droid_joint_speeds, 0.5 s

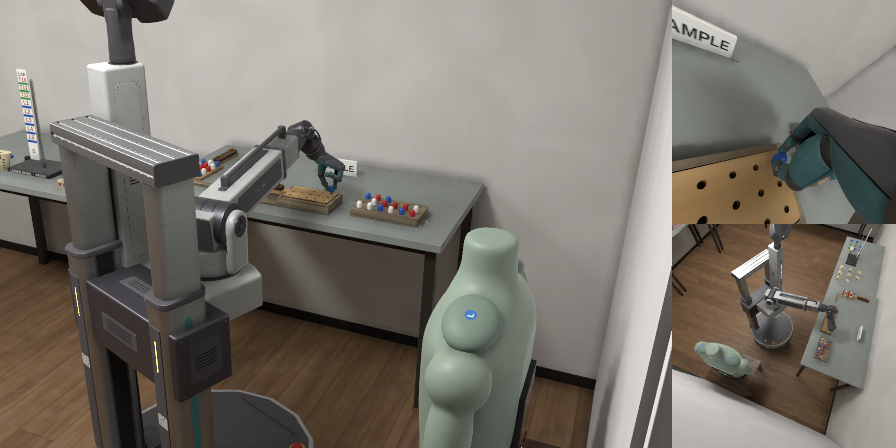R joints -22 98 93 -27 -73 49, 684 178 845, 0 0 -100, 91 -42 0, 0, tips 15 37 122, 16 62 122, 7 32 70, -8 28 64, -17 31 56. Torso joints 465. Base. Camera -931 -1347 1673, 67 62 -40, 69 -73 2

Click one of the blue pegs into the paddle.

[0.00, -0.02, -0.002, 0.00, 0.02, 0.01, 1.00, 0.001, 0.008, -0.005, 0.001, -0.006, -0.001, 0.000, 0.000, 0.000, 0.000, 0.000, 0.000, 0.000, 0.000, 0.000, 0.000, 0.000, 0.000, 0.000]
